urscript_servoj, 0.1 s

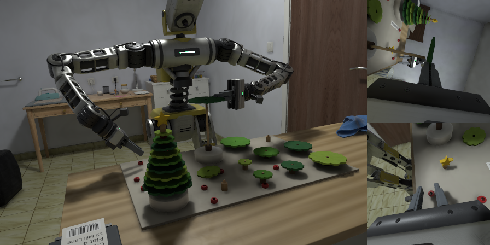R joints 66 84 -102 102 -45 52 -103, 323 -298 62, 0 71 -71, 100 0 0, 29. L joints 48 53 -78 120 6 11 -39, 385 -5 227, 27 -96 0, 0 0 100, 3. Torso joints 423. Base. Camera 1219 -460 377, -91 34 -24, 37 93 -6
servoj([1.1560, 1.4657, -1.7745, 1.7849, -0.7886, 0.9081, -1.7916]) # right
rq_move(188) # right
servoj([0.8437, 0.9286, -1.3583, 2.0941, 0.1126, 0.1901, -0.6767]) # left
rq_move(248) # left
set_torso([0.423])
set_base([0.000, 0.000, 0.0000])

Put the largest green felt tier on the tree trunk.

servoj([0.8367, 0.9270, -1.3572, 2.0853, 0.1098, 0.1986, -0.6805]) # left
rq_move(255) # left
